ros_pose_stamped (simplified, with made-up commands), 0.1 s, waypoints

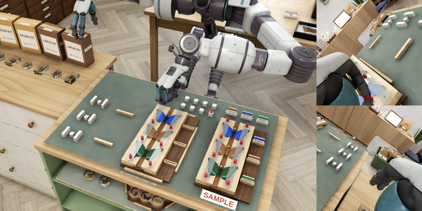R 540 -429 233, 0 0 -100, 100 0 0, 119, tips 21 -14 152, 30 130 154, 6 130 155. L 720 44 79, 14 12 -98, -93 36 -8, 0, tips 24 -45 133, 27 -70 135, 9 -55 79. Base. Camera 1681 393 988, -69 -28 -67, -38 93 0
right_pose: {position: {x: 0.5405, y: -0.4288, z: 0.2326}, orientation: {x: 0.707, y: 0.707, z: -0.001, w: 0.000}}
right_gripper: {position: 0.1190}
right_thumb: {thumb_x: 0.0213, thumb_y: -0.0136, thumb_z: 0.1519}
right_index: {index_x: 0.0299, index_y: 0.1296, index_z: 0.1536}
right_middle: {middle_x: 0.0058, middle_y: 0.1303, middle_z: 0.1545}
left_pose: {position: {x: 0.7200, y: 0.0442, z: 0.0792}, orientation: {x: -0.564, y: 0.821, z: 0.012, w: 0.093}}
left_gripper: {position: 0.0000}
left_thumb: {thumb_x: 0.0243, thumb_y: -0.0446, thumb_z: 0.1328}
left_index: {index_x: 0.0272, index_y: -0.0703, index_z: 0.1345}
left_middle: {middle_x: 0.0089, middle_y: -0.0554, middle_z: 0.0786}
base: {forward: 0.0000, left: 0.0000, turn_left: 0.000}

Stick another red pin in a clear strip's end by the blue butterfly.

right_pose: {position: {x: 0.5404, y: -0.4283, z: 0.2330}, orientation: {x: 0.707, y: 0.707, z: 0.000, w: 0.000}}
right_thumb: {thumb_x: 0.0212, thumb_y: -0.0135, thumb_z: 0.1519}
right_index: {index_x: 0.0300, index_y: 0.1295, index_z: 0.1536}
left_pose: {position: {x: 0.7281, y: 0.0265, z: 0.0699}, orientation: {x: -0.575, y: 0.813, z: 0.013, w: 0.094}}
left_gripper: {position: 0.0003}
left_thumb: {thumb_x: 0.0252, thumb_y: -0.0488, thumb_z: 0.1313}
left_index: {index_x: 0.0276, index_y: -0.0661, index_z: 0.1327}
left_middle: {middle_x: 0.0089, middle_y: -0.0554, middle_z: 0.0785}
base: {forward: -0.0002, left: 0.0000, turn_left: 0.000}
